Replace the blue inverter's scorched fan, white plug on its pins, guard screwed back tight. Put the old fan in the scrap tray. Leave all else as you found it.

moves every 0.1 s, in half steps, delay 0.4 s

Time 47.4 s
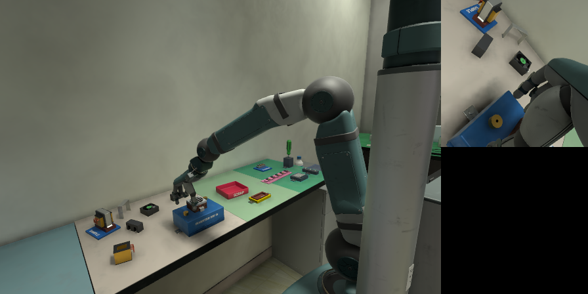C513 R464591431499600500420500560047t515504624i515589626m506544574e556507368

R530498546495524506500
R523504538496518505500
R518508528498514506500
R513508519499508504500
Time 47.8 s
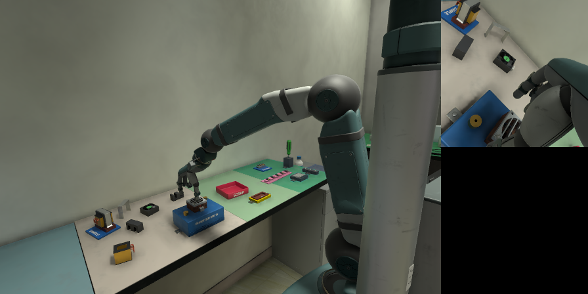C513 R468585438494600497429498570047t515504624i515589626m506544574e559506368

R508506509499504502500
hold
hold
hold
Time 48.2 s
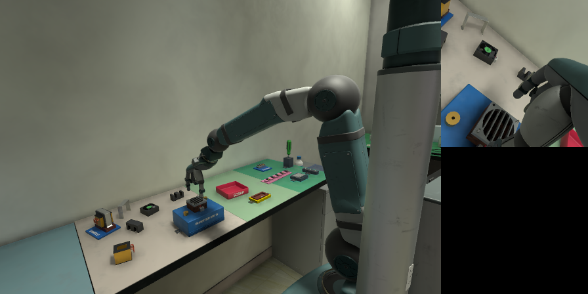C513 R472587444490599496437497577047t515504624i515589626m506544574e559506369

R500512500t500504500i500497500
R500524500
R500530500i500497500
R500528500t500503500i500498500
R500524500t500501500
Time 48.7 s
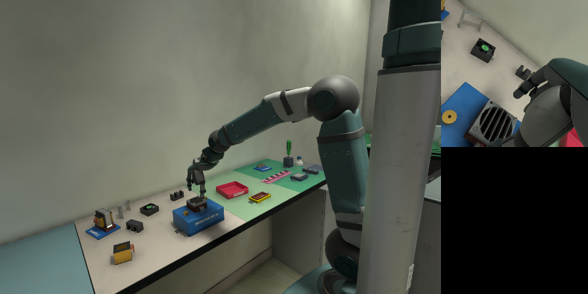C513 R472588444490599495437497578047t515505624i515589626m506544574e559506369

R500518500t500503500i500497500
R500510500t500499500i500501500
Rt500503500i500497500
Rt500499500i500501500
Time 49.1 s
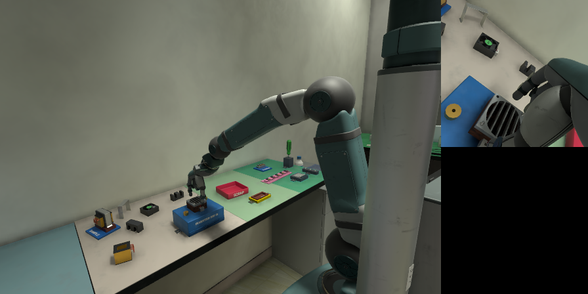C513 R472594444490599495437498578041t515509624i515586626m506544574e557507371

hold
Rt500504500i500496500
Rt500504500i500496500
hold
Rt500504500i500496500
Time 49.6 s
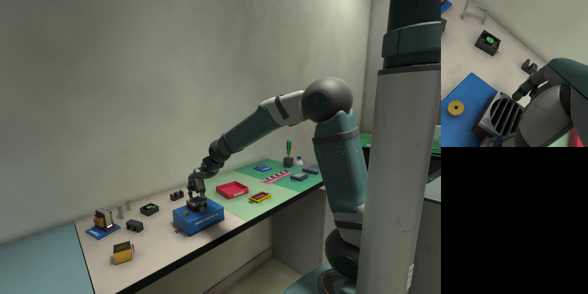C513 R472595444490599495437498578040t515509624i515585626m506544574e556507371

Rt500503500
Rt501508499i501491499m500500497
Rt501513498i501487498
Rm500500497
Rt500515498i501486498m500500497
Rm500500497
Rm500500497
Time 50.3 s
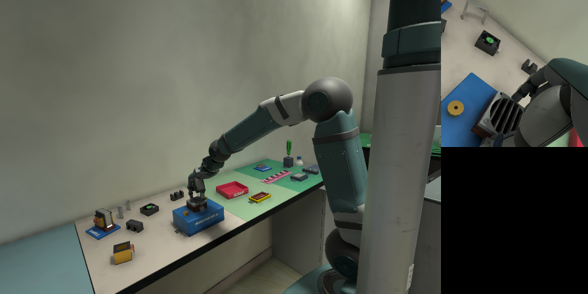C513 R472595444490599495437498578034t515513624i515580626m506544572e557507371

Rm500500497
R502498501
R502494501t501514499m500500497
R500488500
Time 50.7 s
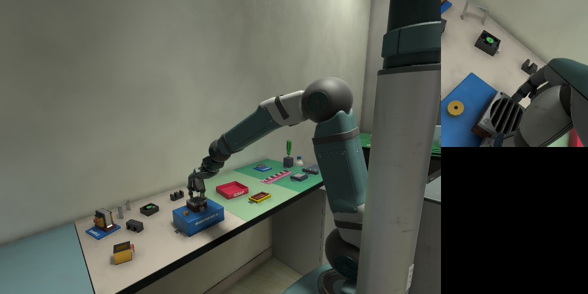C513 R472595444490599495437498578033t515514624i515580625m506544568e557507371

R500484500m500500497
R500482500
R503480500
R512480502500502500500m500501499
R524484502500504500500
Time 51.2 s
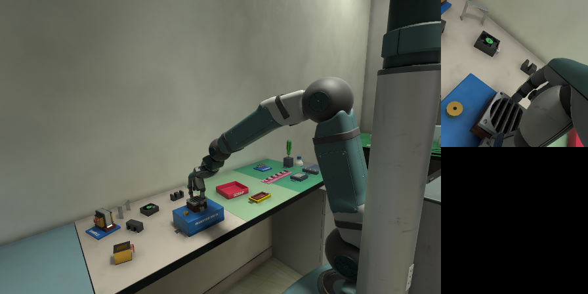C513 R472593444490599495437497578033t515513624i515580625m506544565e557507371

R540490505500506500500
R553496505500508500500
R557498506500510500500
R557504506500510500500
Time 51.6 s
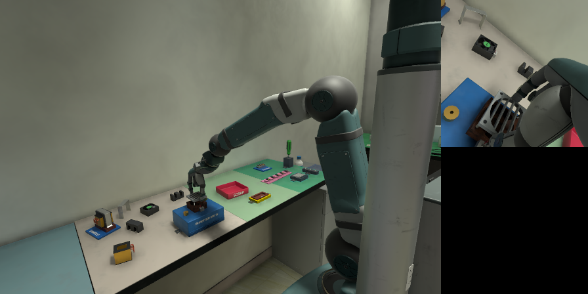C513 R474589445490599496438497578033t515513625i515580625m506544563e559506369

R550512508498510499500
R540520508498508499500
R525528505
R510536500
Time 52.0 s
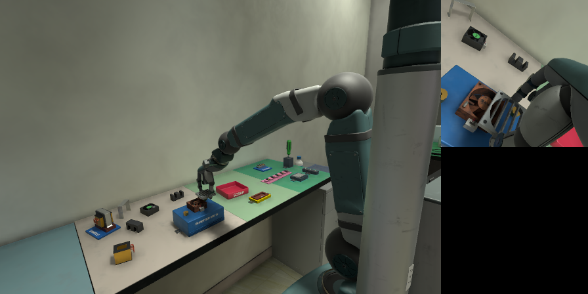C513 R484589445490599496443497582034t515513625i515580625m506545563e565505364

R502536501
R502530501
R502522501
R502518501
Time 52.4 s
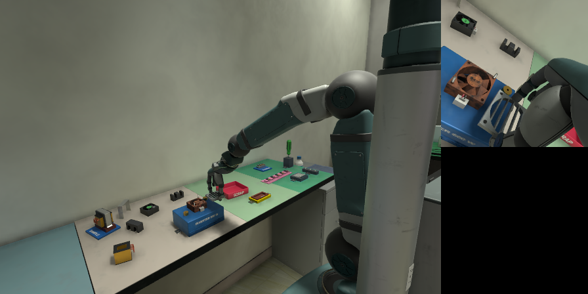C513 R491593446490599496447498585034t515513625i515580625m506545563e565505364

R500514500
R500508500
hold
hold
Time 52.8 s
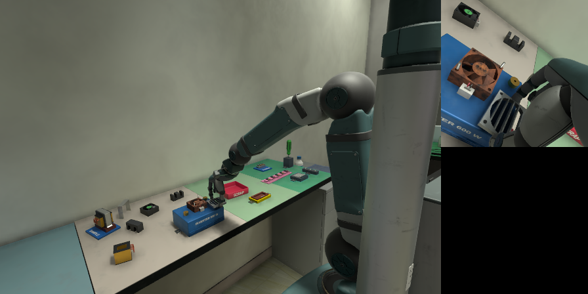C513 R491599446490599496447498585034t515513625i515580625m506545563e564505366

Rt501511499i501490499
Rt500504500i500497500
Rt500499500i500501500
Rt500497500i500503500
Rt500495500i500505500
Rt500490500i500509500m500499505
Rt500493500i500507500m500499506
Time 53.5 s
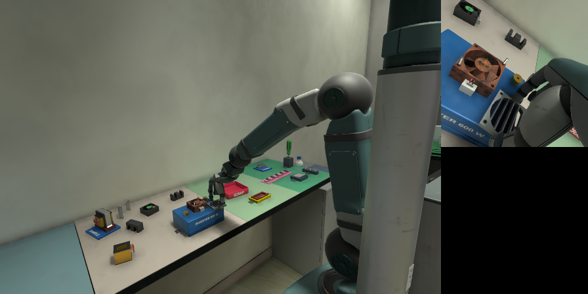C513 R491601446490599496447498585035t515513625i515581625m506545563e563505367

Rm500500506
Rm500500506
R500498500m500500506
R500496500
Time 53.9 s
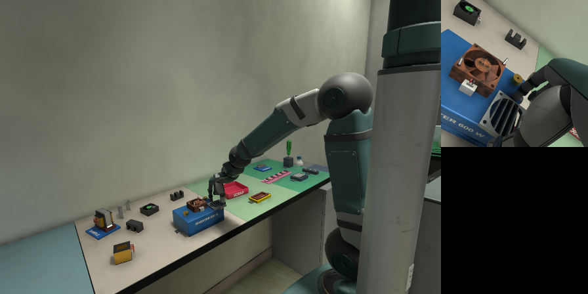C513 R491601446490599496447498585047t515505625i515589625m506544566e563505367

R500492500
R502488501t500501500
R502484501
R500480500
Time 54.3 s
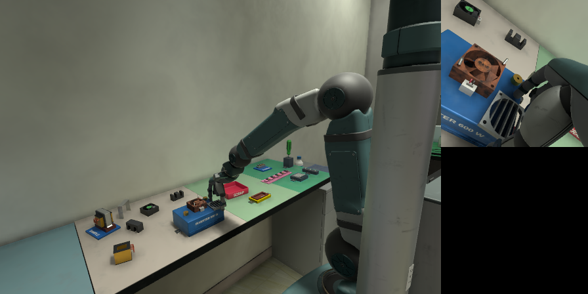C513 R491600446490599496447498585048t515503625i515590625m506544573e563505366

R496472499
R490462500500498500500
R477452499498496499500
R464446496495492496500
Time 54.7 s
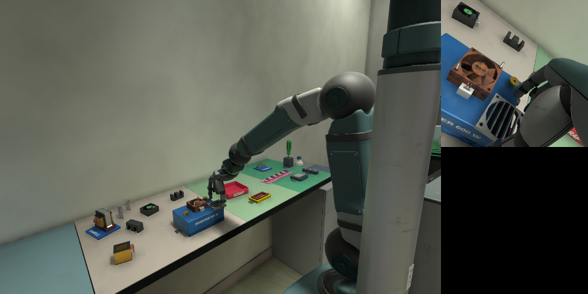C513 R491597446490599496447498585048t515504625i515590625m506544574e564505365

R450460495494490495500
R440482494494488495500
R440498494494490495500
R448506493494492495500
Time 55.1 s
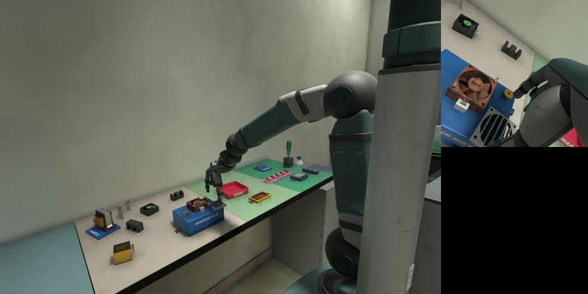C513 R487588446492600495444500583047t515504625i515590625m506544574e565505364

R463510495497494497500
R474514497498496499500
R486510498
R494504498
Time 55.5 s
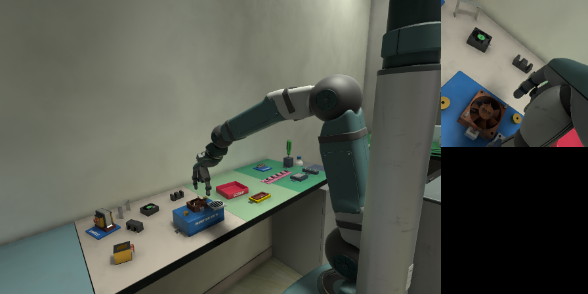C513 R476586445496599490439506579047t515504625i515590625m506544574e558506370

R500500497500500500500
R501498498
hold
hold
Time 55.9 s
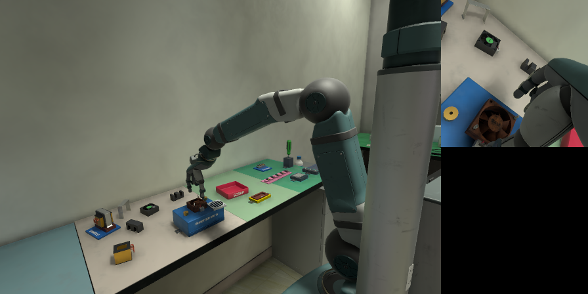C513 R472588445497599489437507578047t515504625i515590625m506544574e556507372

Rt500498500i501502500m500500504
Rt500493500i504508500m499505522
Rt500488499i506510500m499528544
Rt500486499i506511500m499551546
Ri505506500m500553530
Rt500494499i504506499m502539509
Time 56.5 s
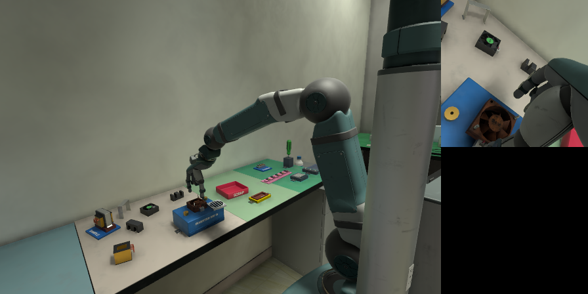C513 R472588444497599489437507578049t515503625i515591625m506544576e556507372

Ri502503499m502520500
Rm501509499
hold
R500506500t500509502i500490501m500490500
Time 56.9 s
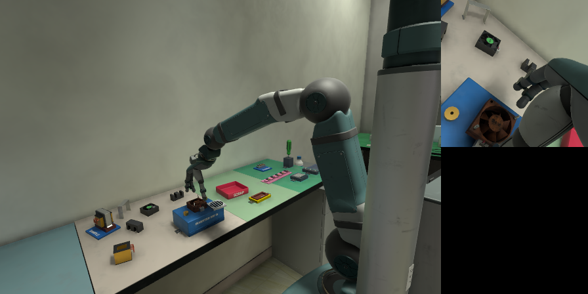C513 R472588444497599489437507578094t515489623i522603625m505593626e556507372

R500520500t500512501i500488500m500488500
R500532500t500514501i500489500m500488500
R499538502t500511500i500491499m500488500
R500536500t500504500i500495500m500495500
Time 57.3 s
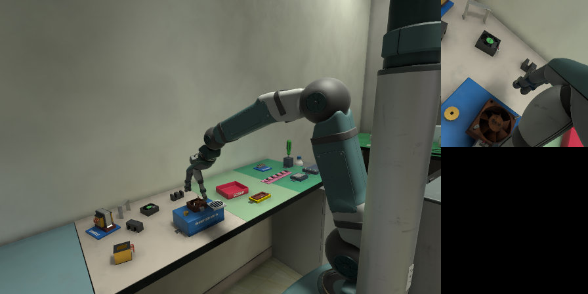C513 R472588444497599489437507578096t515488623i524604625m506606625e556507372

R500530500t500505500i500495500m500495500
R502520501t500503500i500499500m500499500
Rt500507500i500497500m500497500
Rt500501500i500499500m500499500
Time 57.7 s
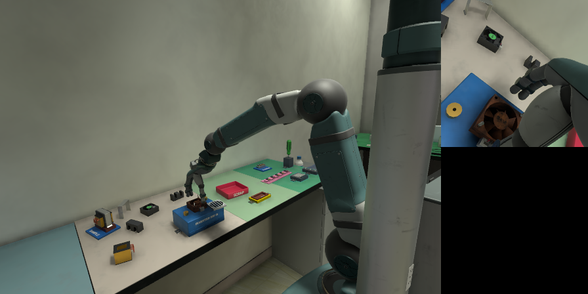C513 R472594444497599489437507578072t515503624i523589625m506590625e554508374

Rt500505500i500496500m500497500
Rt500499500i501500500m500499500
R500500500t500504500i500495500m500495500
Rt500504500i500495500m500495500
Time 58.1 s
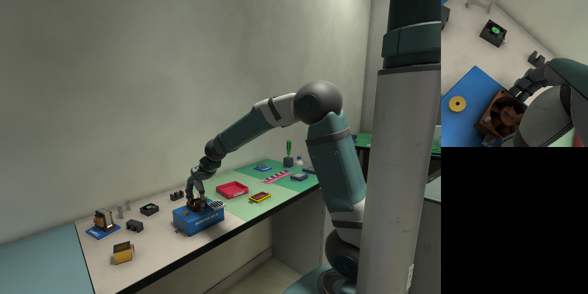C513 R472598445497599489437507578064t515508625i523586625m506587625e553508375

Rm500495500
Rt500504500i500495500m500495500
Rt500499500i501500500m500495500
Rt500504500i500498500m500498500
Rt501520497i499491499m500492498
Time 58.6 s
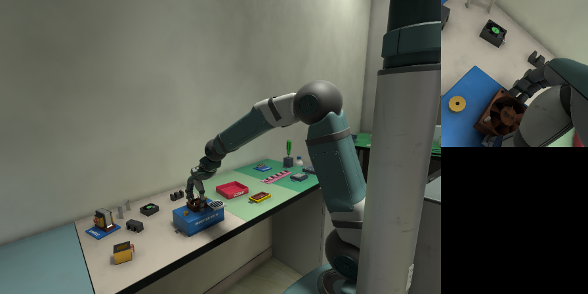C513 R472598445497599489437507578055t515511625i524581625m506582625e553508375

Rt503535492i498483497m500485495
Rt503540489i498480496m499482494
Rt503540488i498478496m499480494
Rm499480494
R500500500
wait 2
R500498500
R500494500
R500490500
R500486500
R500480500
R500476500
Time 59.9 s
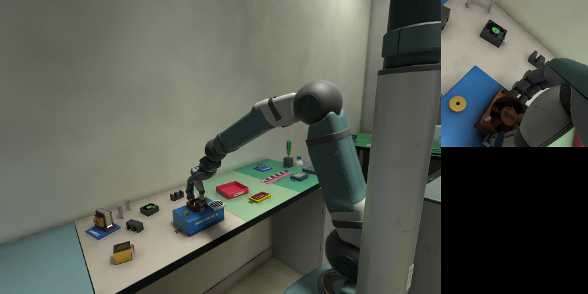C513 R472598444497599489437507578050t515514624i523579625m506579625e553508374

R500472500
R500470500
R500462500
R500458500
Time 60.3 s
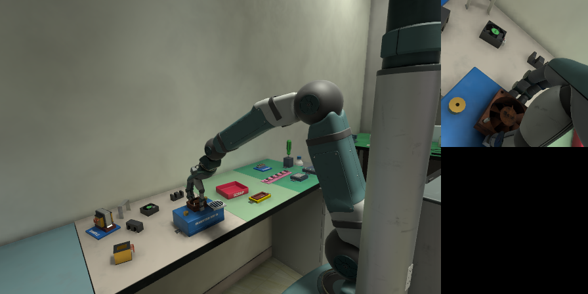C513 R472596444497599489437507578050t515514624i523579625m506579625e554508374

R500458500
R505460507
R513462519498504499500
R522474536498510499500
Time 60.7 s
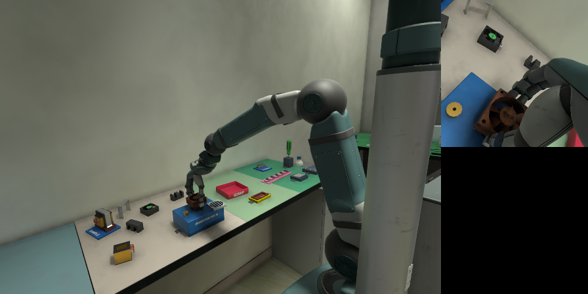C513 R472591444497599489437506578050t516514625i523579625m506579625e555507372

R532488558498514499500
R545492574500518500500
R553496586500520500500
R558496593500522500500
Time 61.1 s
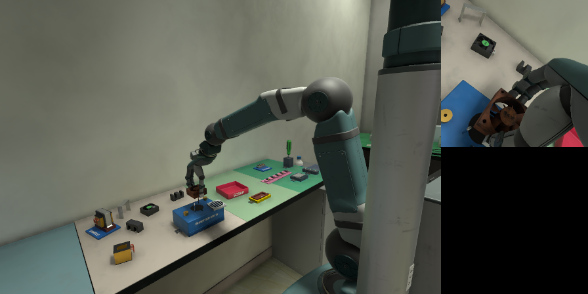C513 R474583447497599489439507579050t515514624i523579625m506579625e557507372

R559500595500520500500
R560500594500520500500
R561500595500520500500
R561502595502518501500
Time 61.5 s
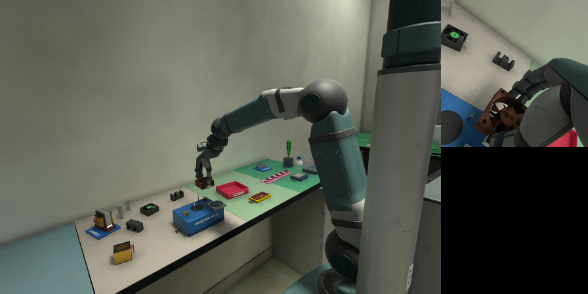C513 R483581462496599489450507586050t515514624i523579625m506579625e555508378

R558506593503516500500
R555514587503516500500
R550528578500514500500
R540542562500510500500
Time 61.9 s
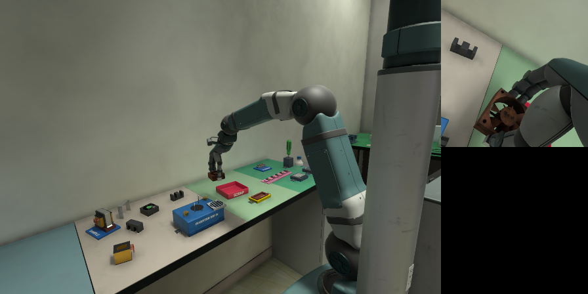C513 R494581482494599489463508593050t515514624i523579625m506579625e554511387

R528552544500508500500
R521554531
R515550520
R511542515502502501500
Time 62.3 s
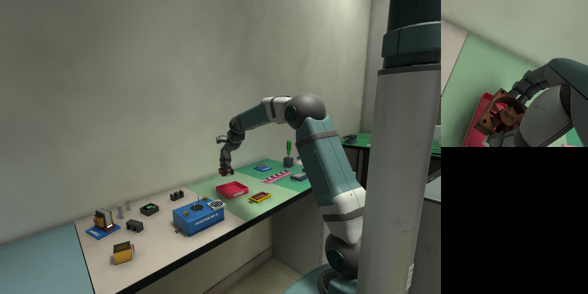C513 R504585498493599490473508596050t515514624i523579625m506579625e553516398

R508532509502502501500
R506522505
R503510503
R502502501
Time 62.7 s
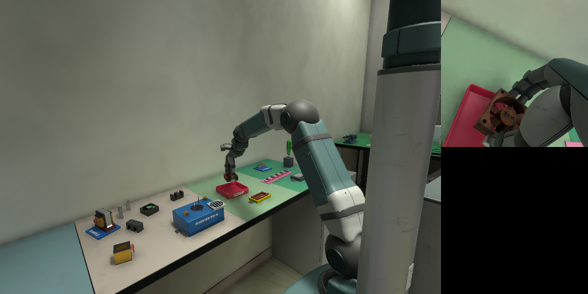C513 R508596504494599491476508597050t515514624i523579625m506579625e553519403

hold
R500500500500500500500
R500506500
R500520500499502502500
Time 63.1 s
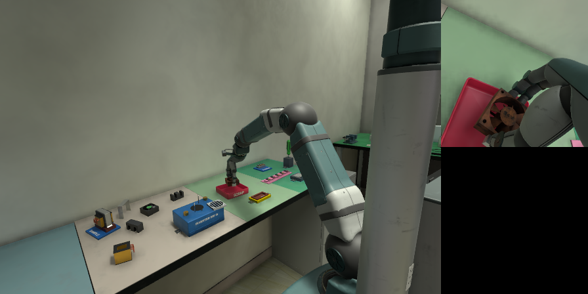C513 R509600506493599491477507597050t515514624i523579625m506579625e553520404

R500534500500504503500
R500542500499506504500
R500540500
R500534500499504502500
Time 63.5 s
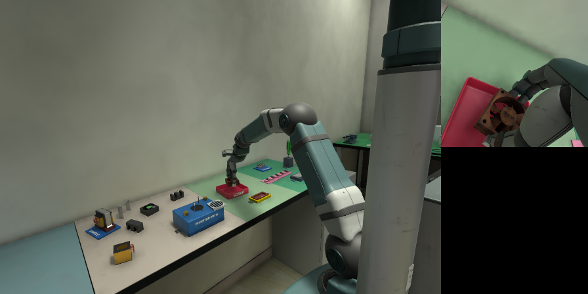C513 R509602506493599491477507597050t515514624i523579625m506579625e553520404

R500522500
hold
hold
hold
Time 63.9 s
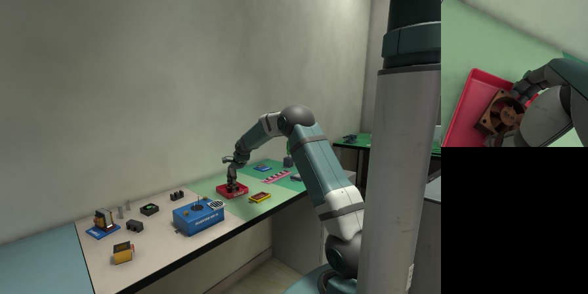C513 R509610506491599491480507598050t515514624i523579625m506579625e552522407

Rt501525495i499487498m500488498
R500500500t500504500i500498500m500498500
Rt500498500i500502500m500502500
Rt500496500i500504500m500503500
Rt500491499i500508500m500508500
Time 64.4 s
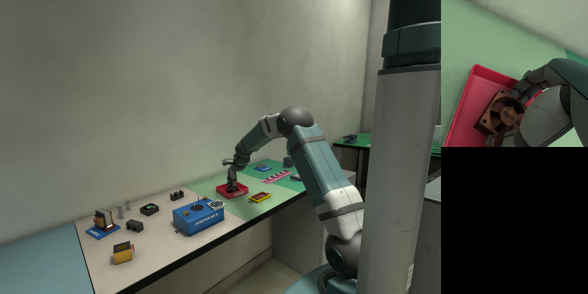C513 R509611506490599491481507598050t515514624i523579625m506579625e552522407

Rt500490500i500511500m500511500
Rt500495500i500505500m500506500
Rt501500500m500501500
Rt500503500i500498500
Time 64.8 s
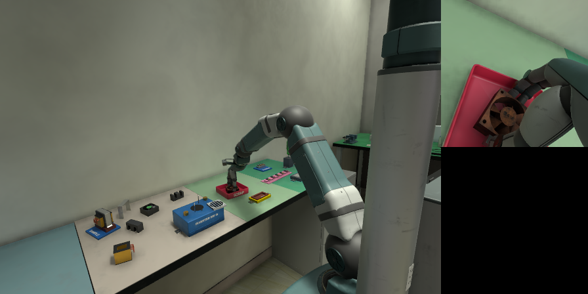C513 R509611506490599491481507598059t515509624i523583626m506583625e552522407

R500496500m500498500
R500492500
R500486500t500501500
R500482500
R500478500
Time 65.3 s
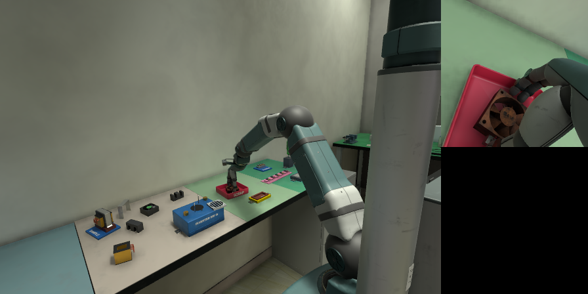C513 R509611506490599491481507598068t515505624i523588626m506588626e552522407

R497476497500500500500
R488470495500498500500
R476460491500494500500
R465446486500492500500
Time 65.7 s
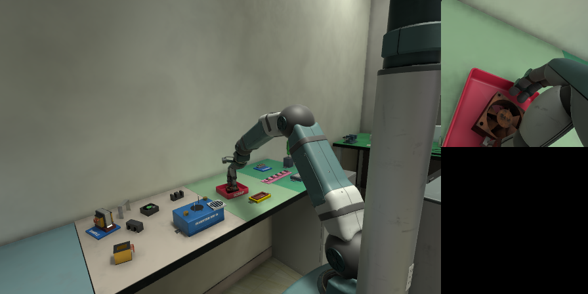C513 R509607506490599491481507598067t515506624i523588626m506588626e552522406

R451436480501488498500
R436430473500484497500
R423438467500482497500
R411454463501480498500
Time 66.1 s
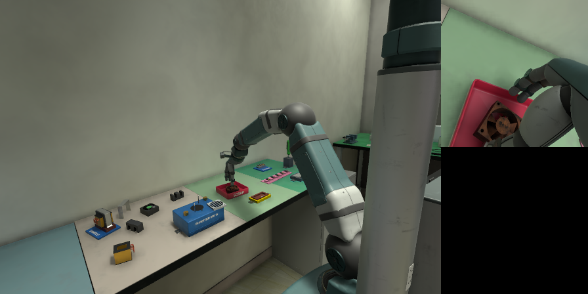C513 R504599504491599490478507597067t515506624i523588626m506588626e552520403

R404472459501478498500
R398486457501476498500
R395496457503476497500
R396500456501476498500
